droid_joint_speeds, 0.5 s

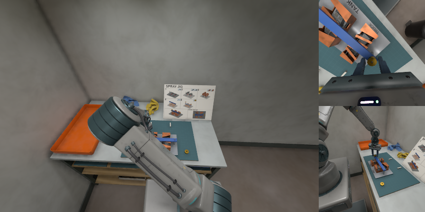R joints -69 47 -43 115 51 40 125, 432 265 891, 0 0 -100, -74 67 0, 38. Torso joints 577. Base. Camera 6 153 1594, 73 2 -69, 3 -100 0

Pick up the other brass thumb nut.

[-0.06, -0.18, -0.12, 0.05, -0.19, 0.09, -0.21, 0.62, 0.003, 0.000, 0.000, 0.000]
